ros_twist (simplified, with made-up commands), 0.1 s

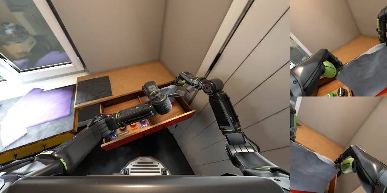R 570 -205 220, 37 28 -89, 84 32 45, 0, tips 13 40 124, 23 47 125, 9 51 126, -10 43 56, -22 42 51. L 500 -40 220, 46 3 -89, -84 -33 -44, 0, tips 15 -39 125, 24 -48 125, 5 -47 126, -10 -43 56, -22 -42 51. Base. Head 0 50. Camera 99 -2 653, 64 0 -77, 0 -100 0

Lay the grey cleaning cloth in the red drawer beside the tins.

right_twist: {linear: {x: 0.064, y: 0.026, z: -0.068}, angular: {x: -0.03, y: 0.05, z: 0.01}}
right_gripper: {position: 0.000}
right_thumb: {thumb_x: 0.000, thumb_y: 0.000, thumb_z: 0.000}
right_index: {index_x: 0.000, index_y: 0.000, index_z: 0.000}
right_middle: {middle_x: 0.000, middle_y: 0.000, middle_z: 0.000}
right_ring: {ring_x: 0.000, ring_y: 0.000, ring_z: 0.000}
right_little: {little_x: 0.000, little_y: 0.000, little_z: 0.000}
left_twist: {linear: {x: 0.064, y: 0.021, z: -0.067}, angular: {x: -0.03, y: 0.06, z: 0.01}}
left_gripper: {position: 0.000}
left_thumb: {thumb_x: 0.000, thumb_y: 0.000, thumb_z: 0.000}
left_index: {index_x: 0.000, index_y: 0.000, index_z: 0.000}
left_middle: {middle_x: 0.000, middle_y: 0.000, middle_z: 0.000}
left_ring: {ring_x: 0.000, ring_y: 0.000, ring_z: 0.000}
left_little: {little_x: 0.000, little_y: 0.000, little_z: 0.000}
cmd_vel: {linear: {x: 0.000, y: 0.000}, angular: {z: 0.00}}
head: {pan: 0.00, tilt: 0.00}
